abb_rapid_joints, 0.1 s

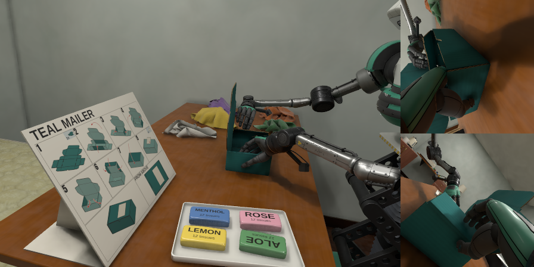R joints 54 28 -38 51 127 -85 -108, 565 -112 88, 10 72 -69, -21 69 69, 38, tips 15 20 124, 21 74 125, 4 73 125, -13 73 121, -28 76 109. L joints 34 48 -47 110 54 -38 -67, 536 110 32, 73 2 -68, 5 100 8, 3, tips 15 -39 124, 20 -57 125, 5 -56 125, -13 -54 121, -27 -55 109. Torso joints 234. Base. Camera 478 1004 434, 23 -92 -32, -96 -26 5
T_ROB_R: MoveAbsJ [54.3,27.8,-37.6,50.6,127.1,-85.3,-107.8], vmax, fine, tool0;
T_ROB_R: g_MoveTo 38.1;
T_ROB_R: Set_thumb [15.0,20.4,124.0];
T_ROB_R: Set_index [21.0,74.4,125.1];
T_ROB_R: Set_middle [3.6,72.6,125.0];
T_ROB_R: Set_ring [-13.0,73.3,121.5];
T_ROB_R: Set_little [-27.8,75.8,109.0];
T_ROB_L: MoveAbsJ [34.1,48.2,-46.5,109.6,53.8,-38.2,-67.2], vmax, fine, tool0;
T_ROB_L: g_MoveTo 3.1;
T_ROB_L: Set_thumb [15.1,-38.6,123.6];
T_ROB_L: Set_index [19.5,-57.5,124.8];
T_ROB_L: Set_middle [5.0,-55.8,125.5];
T_ROB_L: Set_ring [-12.8,-53.7,121.1];
T_ROB_L: Set_little [-27.5,-54.6,109.2];
Set_torso [234.4];
Set_base [0.0,0.0,0.0];

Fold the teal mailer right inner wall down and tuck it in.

T_ROB_R: MoveAbsJ [54.2,27.7,-37.6,50.7,127.1,-85.1,-107.8], vmax, fine, tool0;
T_ROB_R: g_MoveTo 36.9;
T_ROB_R: Set_thumb [15.1,22.0,124.0];
T_ROB_R: Set_index [21.0,73.6,125.1];
T_ROB_R: Set_middle [3.6,72.8,125.0];
T_ROB_R: Set_ring [-12.5,70.9,121.5];
T_ROB_R: Set_little [-27.8,73.4,109.0];
T_ROB_L: MoveAbsJ [34.1,48.3,-46.5,109.4,54.0,-37.9,-67.4], vmax, fine, tool0;
T_ROB_L: g_MoveTo 0.0;
T_ROB_L: Set_thumb [13.1,-71.8,105.9];
T_ROB_L: Set_index [19.8,-38.3,116.1];
T_ROB_L: Set_middle [5.1,-45.5,120.5];
T_ROB_L: Set_ring [-11.7,-48.1,119.0];
T_ROB_L: Set_little [-27.4,-54.5,109.1];
Set_base [0.1,-0.1,0.0];
